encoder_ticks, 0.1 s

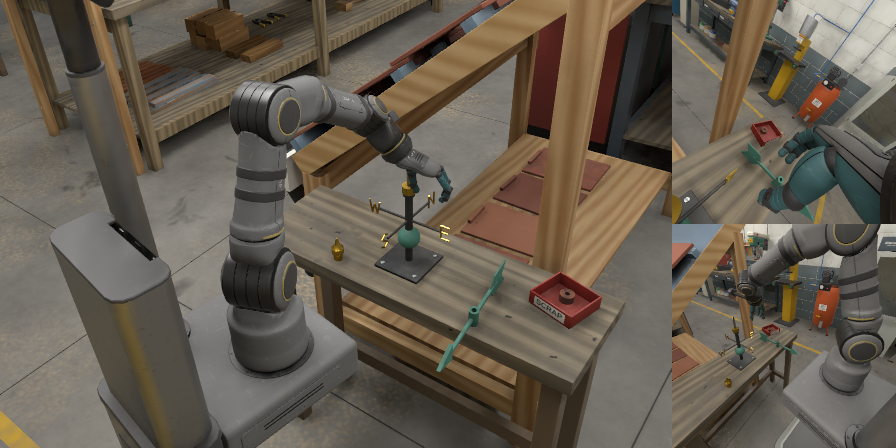R joints -31 13 -15 109 -44 52 118, 506 32 1004, 23 8 -97, 34 -94 0, 45, tips 13 11 105, 18 69 106, 3 69 105. Torso joints 550. Base. Camera -363 -721 1758, 51 63 -58, 74 -67 -6
1692,2197,1873,3290,1552,2635,3390,45,13,11,105,18,69,106,3,69,105,550,0,0,2048

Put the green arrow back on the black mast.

1760,2210,1837,3315,1575,2625,3306,46,13,10,105,17,69,106,4,69,105,550,0,0,2048
